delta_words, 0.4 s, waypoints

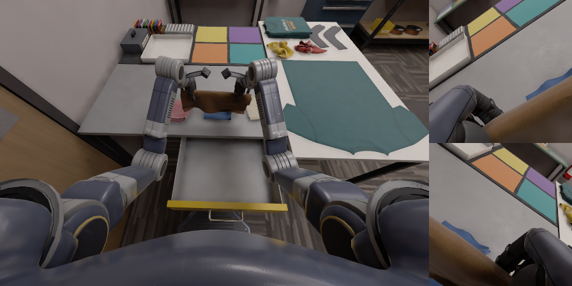R 103 479 517, -11 99 0, 0 0 100, 18, tips 14 26 125, 21 59 127, 5 59 126, -12 58 121, -27 52 110. L -95 478 519, 10 99 0, 0 0 -100, 18, tips 15 -28 124, 21 -63 126, 4 -60 126, -13 -53 122, -28 -55 109. Base. Head 0 60. Camera 1371, 0 87 50, 100 0 0

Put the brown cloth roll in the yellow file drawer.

R right 1 cw 1 close 14t503522493i499487496m500493497r500498499l500501500 L right 1 up 1 cw 1 close 15t502481494i500512497m501505497r500500500l500500500 B495483498 E501500
